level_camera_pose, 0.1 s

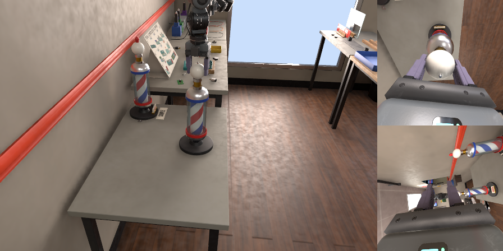R 61 295 1747, -66 0 -75, 0 100 0, 34. L 40 434 1110, 0 100 0, 94 -1 -35, 65. Base. Camera 822, 0 54 84, 100 0 0
R515574687434500425500600500034 L510609528500600500594499465065 B500500500

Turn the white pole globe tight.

L510609528500600500589499455063
